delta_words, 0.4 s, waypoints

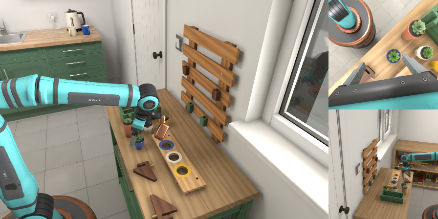R -132 643 803, -29 94 16, 16 -12 98, 103. Base. Camera 767, 0 54 84, 100 0 0

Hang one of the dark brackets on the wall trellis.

R right 76 down 78 near 117 tipnear 3 cw 19 tipleft 12 B500500500
